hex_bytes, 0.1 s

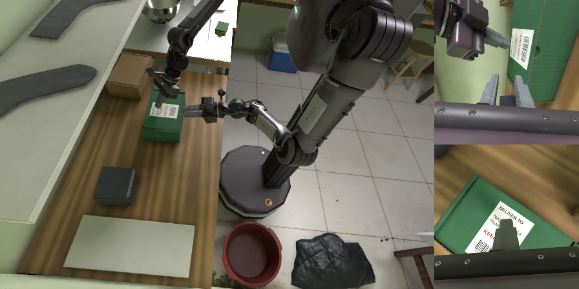R -179 716 629, -40 86 -31, -61 0 79, 0. L -59 695 581, -97 24 4, 24 97 -1, 25. Base. Camera 824, 8 85 53, 100 -10 0

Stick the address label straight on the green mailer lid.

7BF7DD828800800800FFF73278A795782800803738800800800
